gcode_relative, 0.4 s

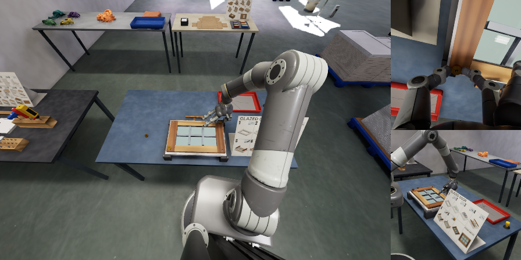R 602 100 922, 1 0 -100, -33 94 0, 22, tips 0 -22 176, 30 124 157, 0 23 179, -30 124 157. Base. Head 11 57. Camera 9 170 1679, 53 11 -84, 19 -98 0

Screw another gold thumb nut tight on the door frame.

G91 G1 X0.1 Y-0.2 Z-0.1 A0.0 B0.1 C-16.1 S3.5
M100 (thumb) 0.0 12.5 -4.9
M100 (index) 0.0 -10.5 8.2
M100 (middle) 0.0 -18.8 -8.7
M100 (ring) 0.0 -10.5 8.0
